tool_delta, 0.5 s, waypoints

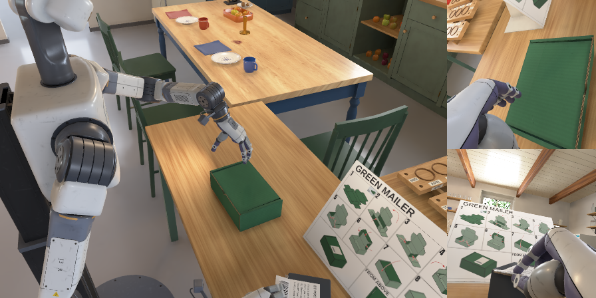R 125 839 518, 68 45 58, 63 -77 -14, 0, tips 15 42 123, 17 54 125, 6 44 65, -9 41 58, -21 40 53. L 8 767 989, -17 98 5, -93 -18 33, 96, tips 15 13 123, 22 -106 124, 4 -107 125, -12 -107 121, -28 -103 103. Base. Camera 1700, -1 60 80, 100 2 0

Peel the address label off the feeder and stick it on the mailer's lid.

R523518477501500500500t501505499i501490496m500501498r500500499l500501499 L500500500t500500500i500500500m500500500r500500500l500499499 B500500500
